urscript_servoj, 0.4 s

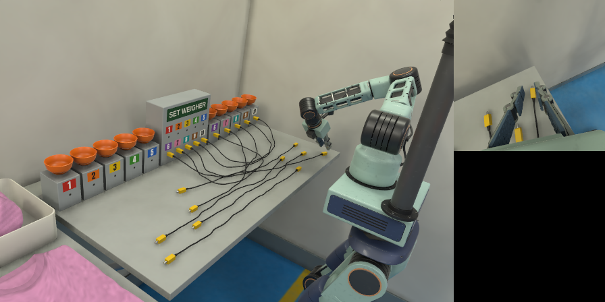R joints 88 75 64 112 -122 88 132, 335 -474 876, -13 -69 -71, -98 20 -1, 28. Torso joints 391. Camera -142 1078 1518, 49 -76 -42, -81 -58 11
servoj([1.5411, 1.3144, 1.1211, 1.9603, -2.1337, 1.5349, 2.2966])
rq_move(204)
set_torso([0.391])

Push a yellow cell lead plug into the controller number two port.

servoj([1.5654, 1.3293, 1.0602, 2.0100, -2.2282, 1.4667, 2.2924])
